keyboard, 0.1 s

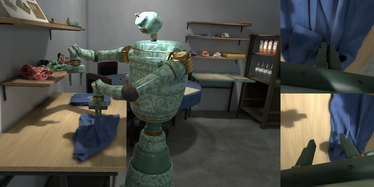R -410 323 1379, 0 100 -1, 93 0 37, 55. L -235 513 1237, -1 100 0, 100 1 4, 5. Base. Camera 1397, 1 26 97, 100 -5 0

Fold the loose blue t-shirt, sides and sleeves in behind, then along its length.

L> z15
